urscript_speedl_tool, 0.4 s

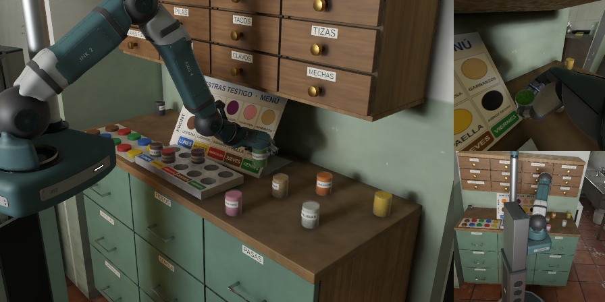R 95 541 1328, 15 69 70, 98 -1 -21, 38, tips 15 21 124, 22 74 125, 4 74 125. Base. Camera 1500, 0 38 92, 100 0 0

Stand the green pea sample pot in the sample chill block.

speedl(in_tool([-0.014, -0.244, -0.009, 0.20, 0.00, -0.21]), a=5)
rq_move(195)
set_thumb([0.000, -0.003, 0.003])
set_index([0.000, 0.003, 0.000])
set_middle([-0.001, 0.003, 0.000])
set_base([0.000, 0.000, 0.000])
